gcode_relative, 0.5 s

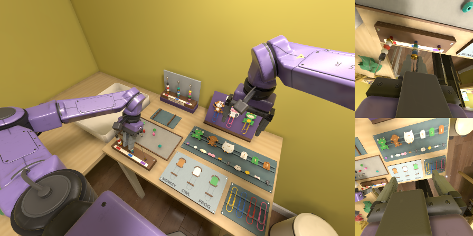R 487 39 287, 0 0 -100, 0 -100 0, 94. L 318 415 83, -42 -1 -91, 2 -100 0, 17. Base. Camera 117 42 653, 57 36 -74, 53 -85 0

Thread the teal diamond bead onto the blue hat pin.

T2 G91 G1 X6.0 Y0.1 Z1.1 A0.0 B0.0 C0.0 S32.4
